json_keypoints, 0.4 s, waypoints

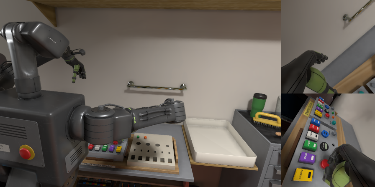R 457 -116 78, 0 0 -100, 24 97 0, 1, tips 17 36 106, 18 59 107, 6 44 69, -10 42 61, -21 40 55. L 531 149 426, -1 0 -100, -100 0 1, 96, tips 15 12 123, 21 -106 124, 4 -106 125, -13 -107 122, -28 -104 102. Base. Camera -393 -434 681, 93 20 -31, 22 -98 3
{"right": {"points": [457.2, -115.9, 198.0, 454.6, -126.4, 78.0, 459.5, -106.2, 77.9], "thumb": [17.5, 35.8, 105.5], "index": [18.3, 59.3, 106.9], "middle": [6.4, 43.9, 68.5], "ring": [-10.0, 41.7, 60.9], "little": [-21.1, 40.3, 55.2]}, "left": {"points": [531.5, 148.9, 545.6, 472.9, 148.7, 425.9, 588.8, 148.8, 425.3], "thumb": [15.1, 12.0, 123.1], "index": [21.1, -105.6, 124.2], "middle": [4.0, -106.2, 125.3], "ring": [-12.5, -106.9, 121.5], "little": [-28.1, -104.4, 102.2]}, "base": [0.0, 0.0, 0.000]}

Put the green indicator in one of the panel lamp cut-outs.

{"right": {"points": [571.2, -206.9, 199.8, 562.4, -221.4, 79.8, 580.0, -192.3, 79.8], "thumb": [17.2, 26.8, 106.6], "index": [17.5, 66.5, 108.0], "middle": [6.4, 43.9, 74.4], "ring": [-10.0, 40.3, 65.9], "little": [-21.4, 39.0, 59.6]}, "left": {"points": [529.0, 148.3, 546.9, 470.7, 148.1, 427.1, 586.7, 148.2, 426.8]}}
